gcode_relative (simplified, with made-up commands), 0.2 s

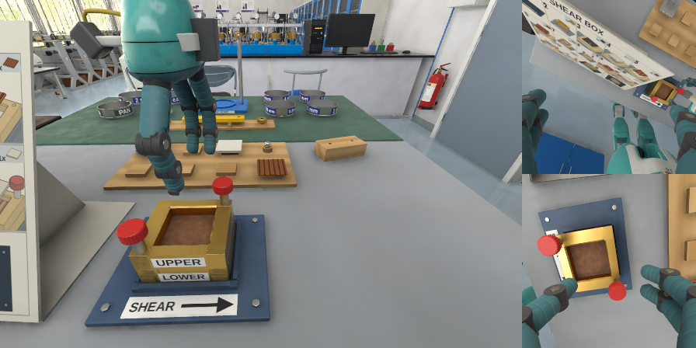R 428 -58 133, 0 0 -100, 87 -50 0, 67, tips 0 -43 145, 12 41 147, -12 42 147. L 504 206 425, 0 0 -100, 0 -100 0, 126, tips 0 75 145, 12 -74 147, -12 -74 147. Base. Head -25 33. Camera 189 -38 258, 76 -35 -54, -42 -91 0

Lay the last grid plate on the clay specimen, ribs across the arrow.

T1 G91 G1 X24.0 Y-37.5 Z0.8 A0.0 B-0.1 C1.4 S67.6
